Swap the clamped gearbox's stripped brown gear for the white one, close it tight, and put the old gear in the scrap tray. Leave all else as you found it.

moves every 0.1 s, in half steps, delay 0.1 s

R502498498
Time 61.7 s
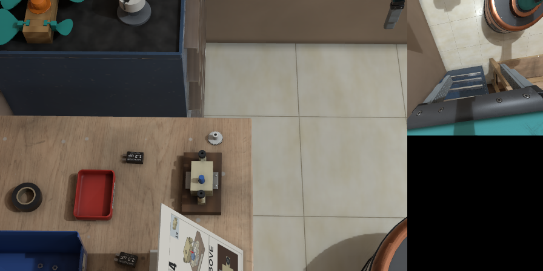C563 R586793478500600500504500400110

E494509
E480532
E459565
E438600
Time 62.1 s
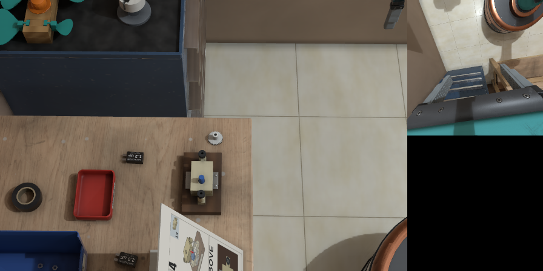C563 R586793478500600500504500400110

E420628
E410643
E409644
E418631
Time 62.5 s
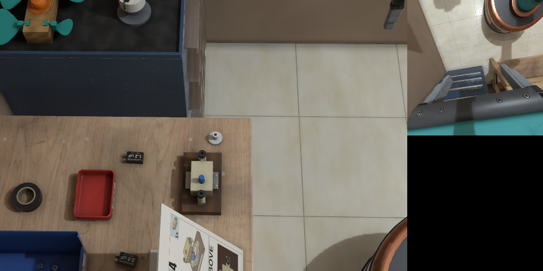C563 R586793478500600500504500400110

E435604
E458568
hold
hold
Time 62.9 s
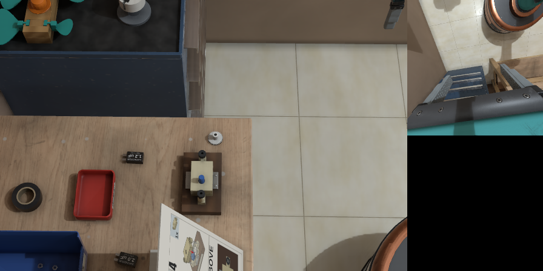C563 R586793478500600500504500400110

hold
hold
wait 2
R488500488500506500460
R473502477500514500460
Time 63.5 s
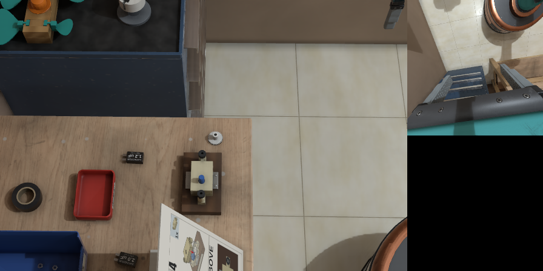C563 R586793478500600500503500400110

R447508459500524500460
R430510446500532500460
R413514433500538502462
R407516428500542502500
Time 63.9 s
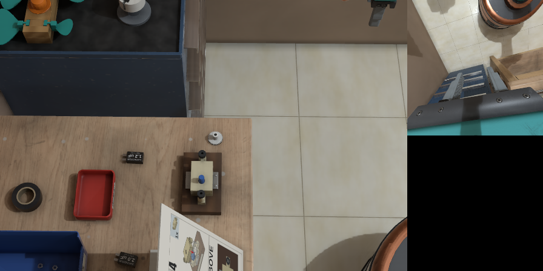C563 R573796470501600500485500401025

R404518426500544502500
R403516425500544500500
R403516427501544502500
R402516426501544502500
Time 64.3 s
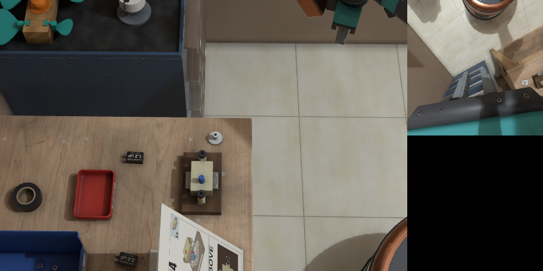C563 R558799458501600500462501408026

R403518426499544503500
R401516426498544501500
R402516427498544501500
R402516428501546502500
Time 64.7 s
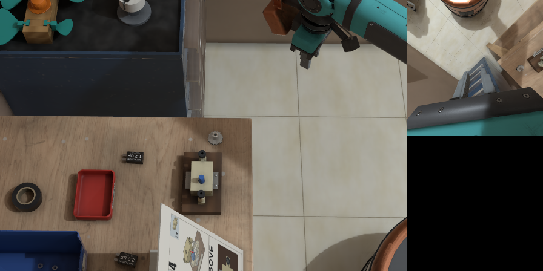C563 R540802445501600500438500421026

R403518425500546503500
R403516427500544503500
R402516427499544501500
R402518427499544502500
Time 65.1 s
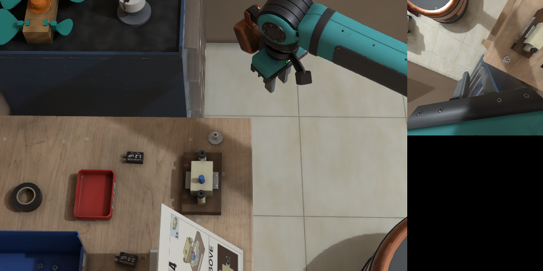C563 R520806431500600500417500444026

R403516426499544502500
R404518427499544502500
R404518427500544500500
R407522431500544500500
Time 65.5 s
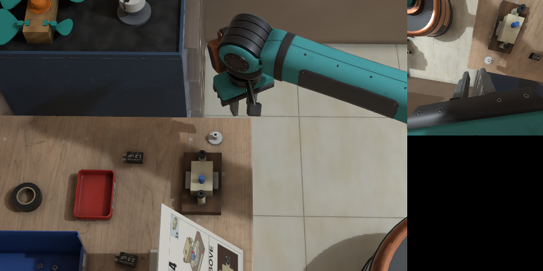C563 R505809420500600500406500466026

R419526438499542502500
R434532449500538502500
R459536466500530502500
R482536482500528502500
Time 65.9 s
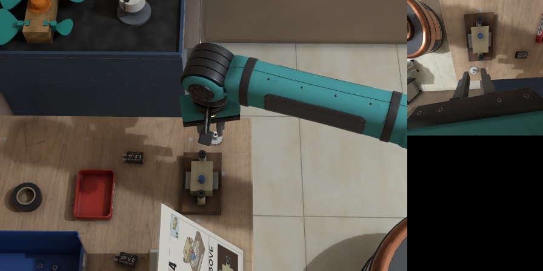C563 R489816409500600501400500493026

R498524494500550500500
R502510500500580500500
R502500500500602500500
R502498500500610502500
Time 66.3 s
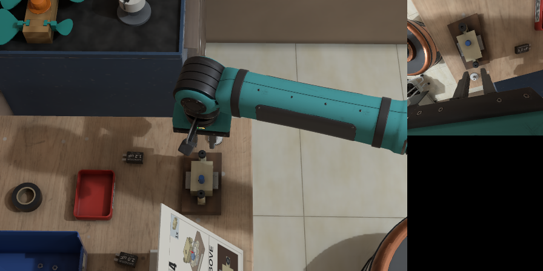C563 R489819408500600500404500527026

R504496499500612500500
R502496499500606500500
R502498499500574500500
hold
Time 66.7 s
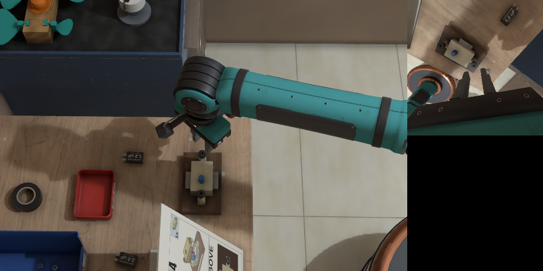C563 R489819408500600500441500581026

R502498497
hold
hold
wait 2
R504494498
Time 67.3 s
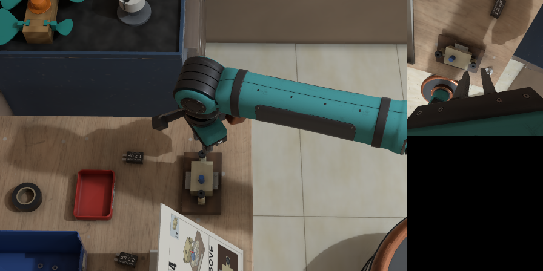C563 R489819408500600500448500586026

hold
hold
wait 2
R500510496
R500524493
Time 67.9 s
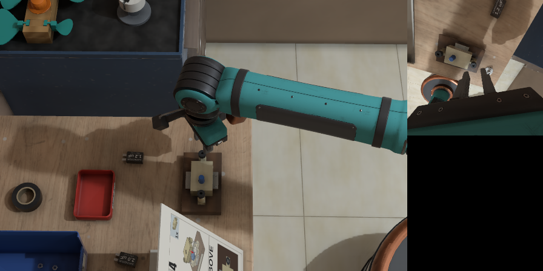C563 R489819408500600500448500585026

R497540489
R497546489
R498542492
R500532496
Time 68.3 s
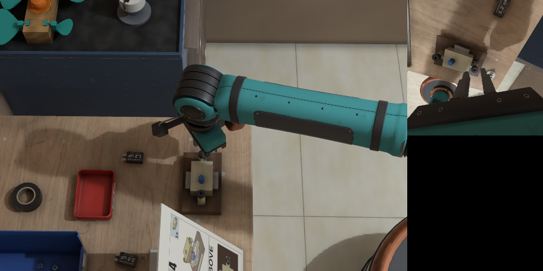C563 R488827407500600500448500585026

hold
hold
R503498499
hold
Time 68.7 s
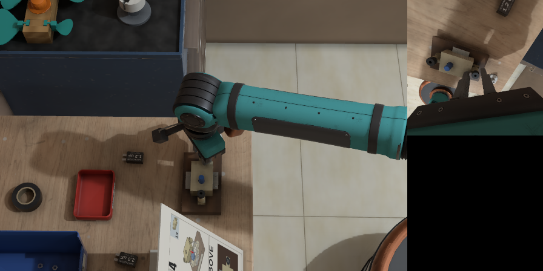C563 R488829407500600500448500585026

hold
R501496498500500500474
hold
hold
hold
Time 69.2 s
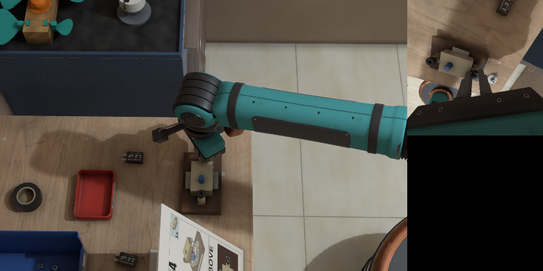C563 R488829407500600500448500585016

R502498497499476502500
R502498497500434500500
R502498497500394500500
R503496497500374500500
R503496497500368500500
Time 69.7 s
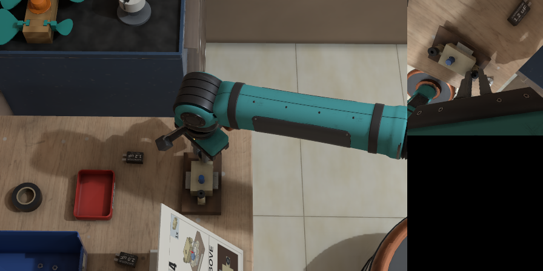C563 R488829407500600500412500548016

R503498496500368500500
R503498497500368500500
R502496498500368500500
R502496496500368500500
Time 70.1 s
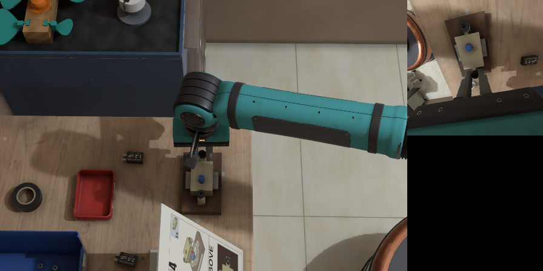C563 R488829407500600500402500479016

R503498497500368500500
R504496498500368500500
R503496497500370500500
R503496498500370500500
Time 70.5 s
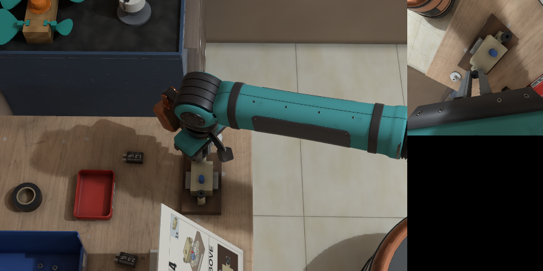C563 R488829407500600500449500414016

R503496497500370500500
R503496497500368500500
R504496498500368500500
R504496499500368500500
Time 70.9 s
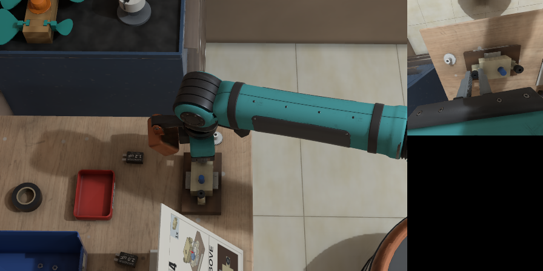C563 R488829407500600500527500404016

R503496497500370500500
R504496498500370500500
R503496497500370500500
R503496498500368500500
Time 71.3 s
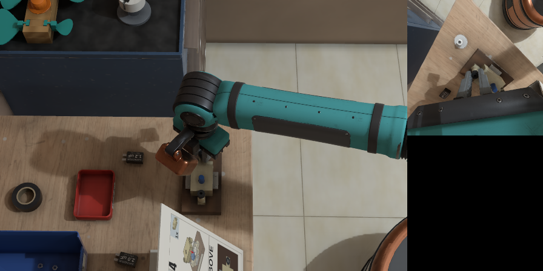C563 R488829407500600500593500463016

R504496499500368500500
R504496497500370500500
R502498498500370500500
R502498499502394500500
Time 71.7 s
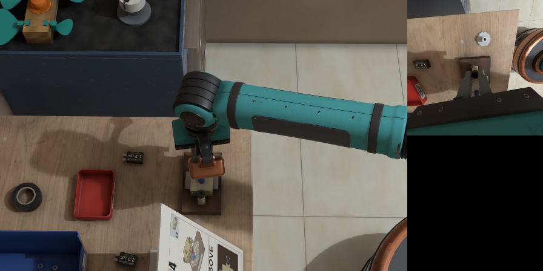C563 R488829407500600500591500542016

R503498499500436500500
hold
R501498498500496500500
hold
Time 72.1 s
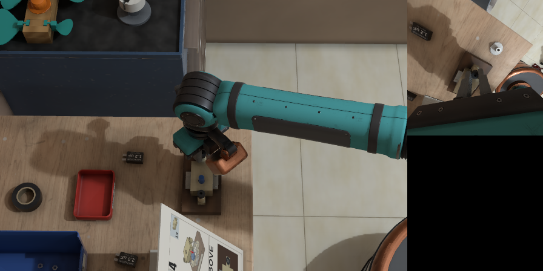C563 R488829407500600500575500566016

hold
R501498498500500500510
R501498498500500500506
hold
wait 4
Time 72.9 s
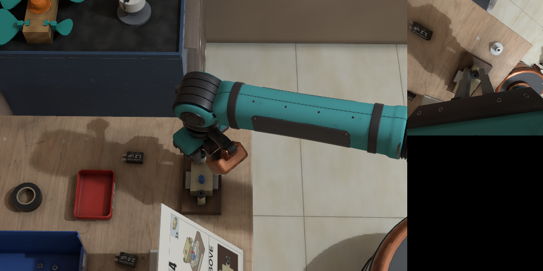C563 R488829407500600500575500566022

R504496498
R504496498500524500500
R503496497500568500500
R501496498500608500500
R501498498500626500500
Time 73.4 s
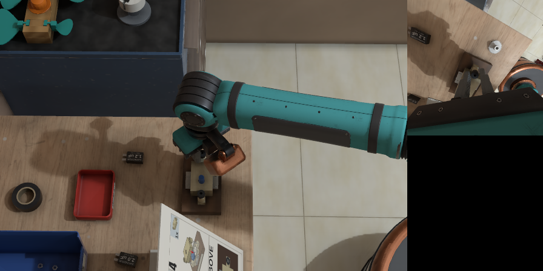C563 R488829407500600500589500546022

R503498499500630500500
R502498498500630500500
R502496498502632500500
R502496500502630500500
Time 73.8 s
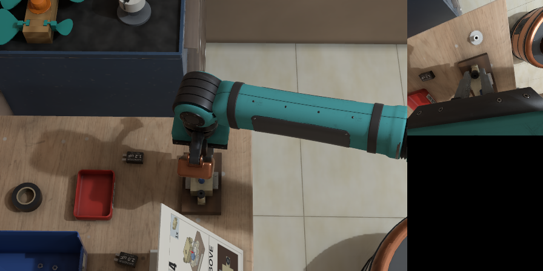C563 R488829407500600500595500468022

R502498499501630502500
R503498498501630502500
R503498497500632500500
R502496497500632500500
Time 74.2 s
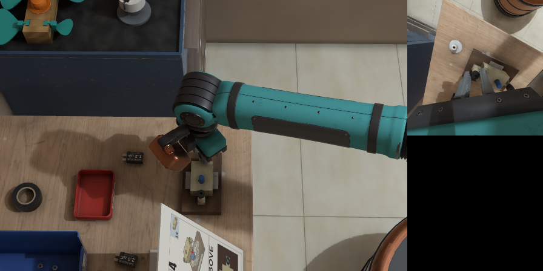C563 R488829407500600500532500405022

R501498498500630500500
R502496498502630502500
R502496498500630500500
R502496499500630500500
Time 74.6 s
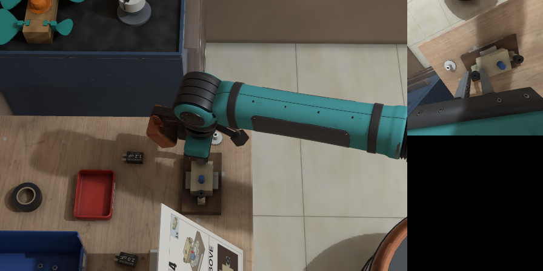C563 R488829407500600500462500407022

R502498499500630500500
R502498499502630499500
R503498497500632500500
R501498498500632500500
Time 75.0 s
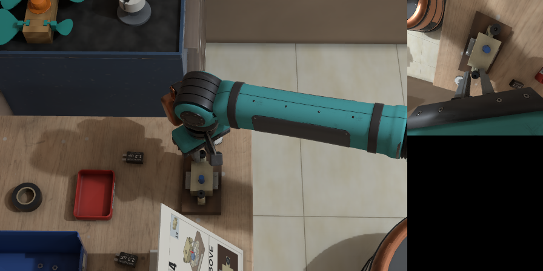C563 R488829407500600500407500464022

R502498499500630500500
R502496498502630500500
R502496498502630500500
R501496497500630500500
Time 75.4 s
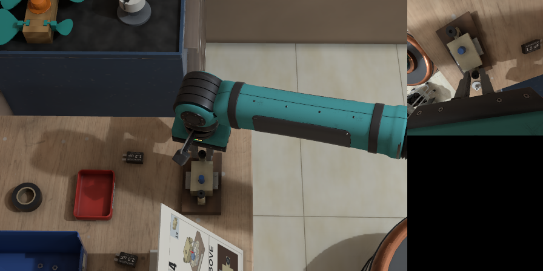C563 R488829407500600500415499552022

R502498499500606500500
R501498499499564499500
hold
hold
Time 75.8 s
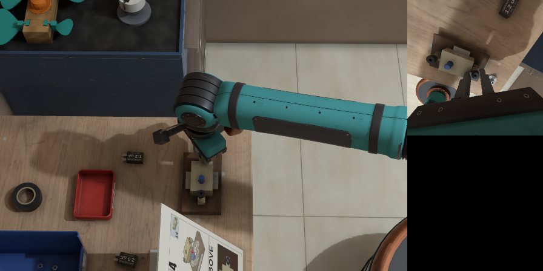C563 R488829407500600500449500586022

hold
R503496499502498501489
hold
hold
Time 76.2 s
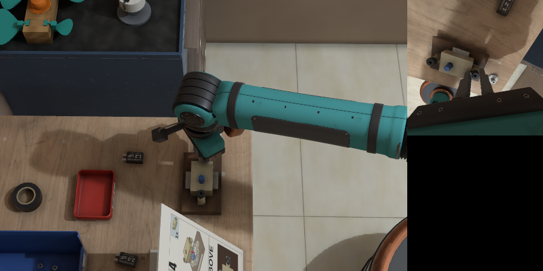C563 R488829407500600500448500586016

R504498498500500500500
R504498498500494500500
R504498498500456500500
R503498499500412500500
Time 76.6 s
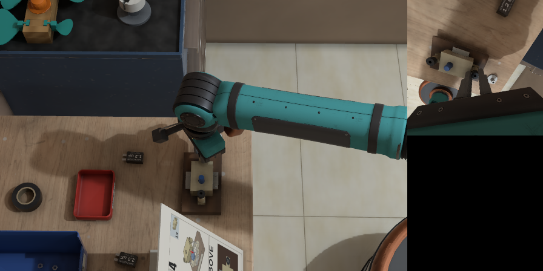C563 R488829407500600500437500577016

R503498500500380500500
R503498497500370500500
R503498498500368500500
R504498498500368500500
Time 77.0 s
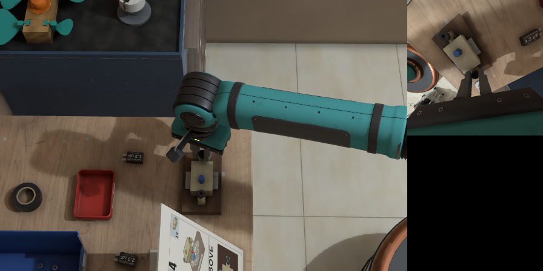C563 R488829407500600500402500519016

R502498498500368500500
R502498498500368500500
R502498498500370500500
R503498499500370500500
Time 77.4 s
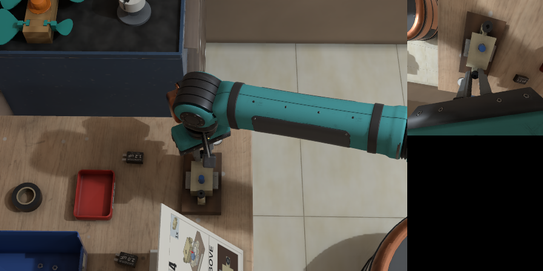C563 R488829407500600500419500441016

R503498500500370500500
R501498499500370500500
R503498498500370500500
R501498497500370500500
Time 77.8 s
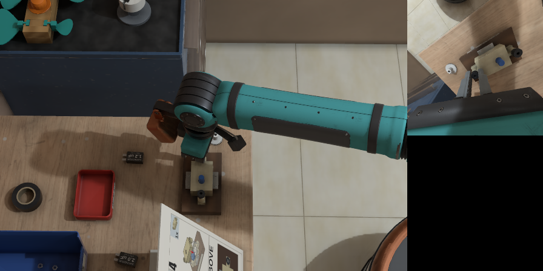C563 R488829407500600500487500401016

R502498498500368500500
R502498498500368500500
R502498499500368500500
R503498499500370500500
